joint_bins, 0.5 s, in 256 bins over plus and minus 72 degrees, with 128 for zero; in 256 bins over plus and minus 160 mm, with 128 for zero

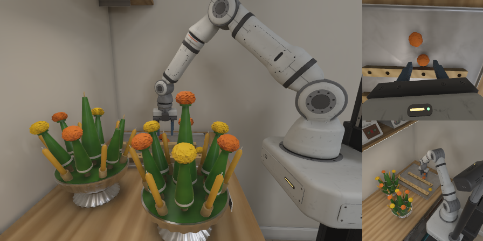R joints 30 42 98 -7 36 57, 550 -300 862, 2 -9 -100, -99 -15 0, 55. Torso joints 506. Base. Camera 441 547 1156, 3 -96 -26, -100 -4 0

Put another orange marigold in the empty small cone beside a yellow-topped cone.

128 134 128 127 122 130 108 128 128 128 128
